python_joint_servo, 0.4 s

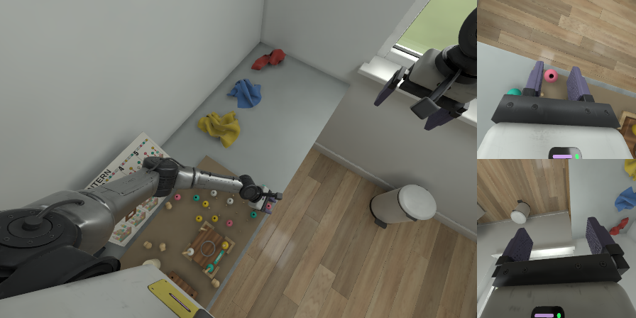R joints 97 23 -86 75 95 -98 53, 611 -110 1448, 0 0 -100, 0 100 0, 94. L joints 29 20 -79 68 77 -26 125, 403 3 899, 10 -66 -74, -99 -15 0, 43. Torso joints 745. Base. Camera 207 32 1789, 31 21 -92, 56 -83 0
right.servo_j([1.700, 0.394, -1.501, 1.316, 1.657, -1.716, 0.933])
right.gripper.move(0.094)
left.servo_j([0.509, 0.352, -1.382, 1.189, 1.350, -0.458, 2.185])
left.gripper.move(0.043)
torso.move(0.745)
base.move(0.000, 0.000, 0.000)

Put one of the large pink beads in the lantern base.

left.servo_j([0.510, 0.333, -1.375, 1.155, 1.351, -0.450, 2.180])
